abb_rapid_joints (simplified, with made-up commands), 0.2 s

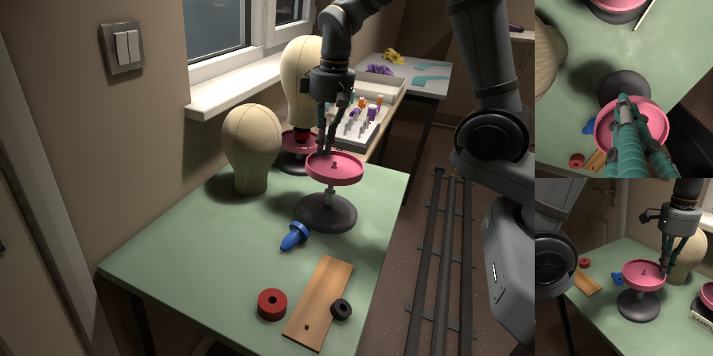R joints 32 -15 20 108 -16 62 -18, 515 -176 162, -1 1 -100, -26 -97 0, 10. Torso joints 719. Camera 335 567 546, 34 -77 -54, -90 -43 4
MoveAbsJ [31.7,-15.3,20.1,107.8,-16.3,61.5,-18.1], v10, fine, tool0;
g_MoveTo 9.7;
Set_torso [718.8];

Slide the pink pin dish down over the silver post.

MoveAbsJ [31.7,-15.2,20.8,108.8,-15.6,59.5,-17.6], v40, fine, tool0;
g_MoveTo 0.2;
